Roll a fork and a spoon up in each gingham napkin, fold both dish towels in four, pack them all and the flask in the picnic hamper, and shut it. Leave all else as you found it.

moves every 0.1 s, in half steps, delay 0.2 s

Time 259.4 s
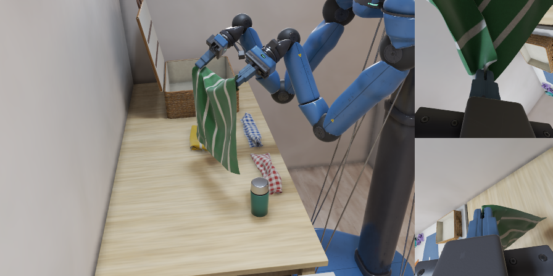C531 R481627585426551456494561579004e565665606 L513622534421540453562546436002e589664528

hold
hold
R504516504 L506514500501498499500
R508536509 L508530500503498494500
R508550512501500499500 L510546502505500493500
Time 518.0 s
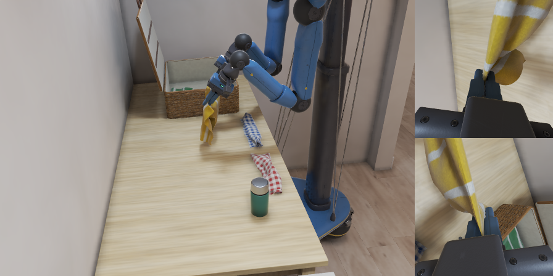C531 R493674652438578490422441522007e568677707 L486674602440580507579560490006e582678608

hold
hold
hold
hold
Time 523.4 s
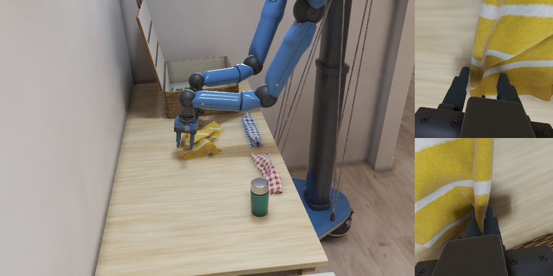C531 R468727655486599502402486512007e544670696 L460724604486599502598514488046e548670607

L497446473498498486500
L496450457499496484500
L498464453499496487500
L499482457499496490500
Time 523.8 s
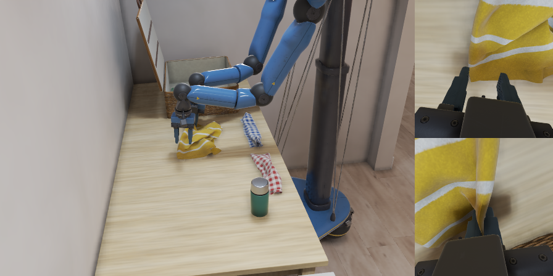C531 R468727655486599502402486512007e544670696 L460715600494600500599506489046e543667606

L501494475500498494500
hold
hold
hold
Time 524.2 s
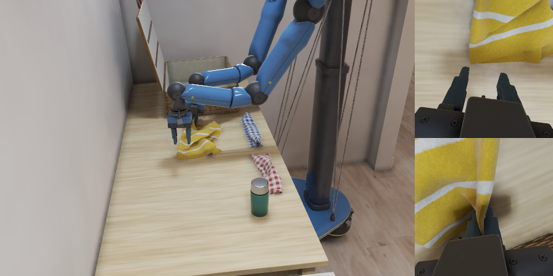C531 R468727654486599502402486512007e544670696 L459712592500600500600500491046e538664602

L499512501500496500500
L497528503499494499500
L494542505500490497500
L493552507500488497500
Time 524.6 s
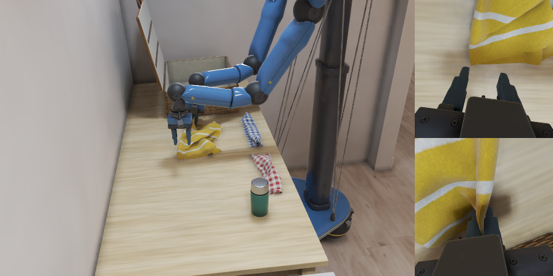C531 R468727655486599502402486512007e544670696 L459714593501600500600499493046e538664602

L493556507499486499500
L494554508499486499500
L494544505500490500500
L497528503500494500500
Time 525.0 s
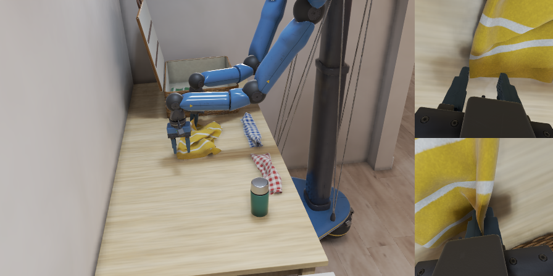C531 R468727655486599502402486512007e544670696 L458725594503600500600497503046e536663603

L500514503
hold
hold
hold
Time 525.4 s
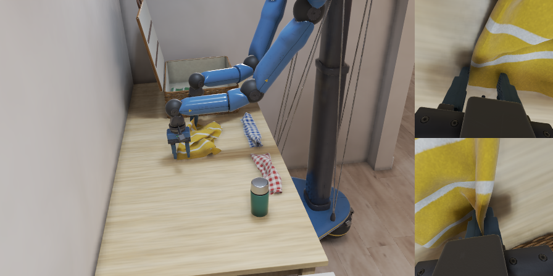C531 R468727655486599502402486512007e544670696 L457731595503600500600497507046e534661603

hold
L501502499
L501504499
L500506500
L500508500
L501506499501500499497
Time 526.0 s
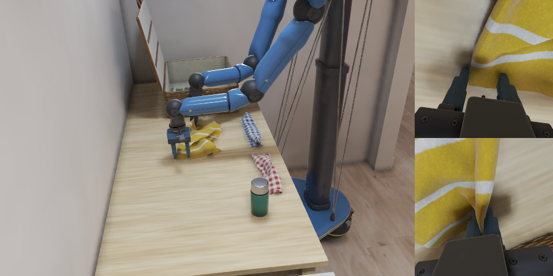C531 R468727655486599502402486512007e544670696 L457731595503600500600497506046e534661603

L501506499500500500496
L500506500500500500490
hold
L500506500501500501509
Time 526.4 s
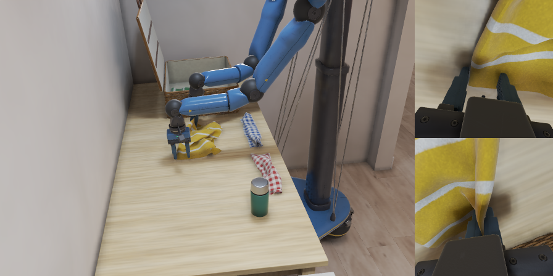C531 R468727655486599502402486512007e544670696 L457731595503600500600497506046e533661603

hold
hold
hold
hold
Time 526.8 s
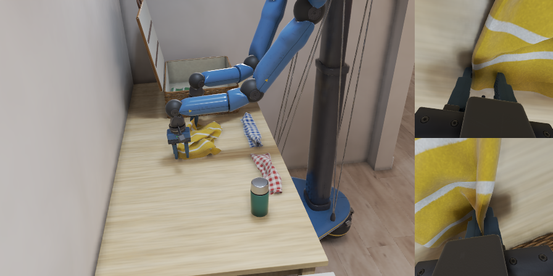C531 R468727655486599502402486512007e544670696 L457731595503600500600497506044e533661603

L503506500500500500490
L503506500500500500490
L500506500500500500490
L500506500500500500490
L500506500499500501490
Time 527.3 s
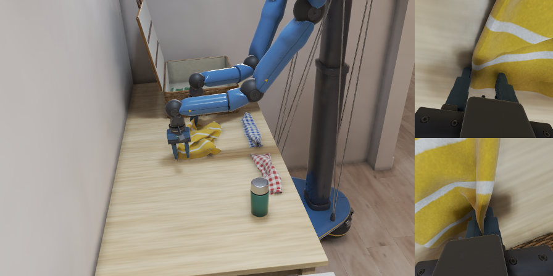C531 R468727655486599502402486512007e544670696 L457731595504600500600496506036e533661603

L500506500499500501490
hold
hold
hold
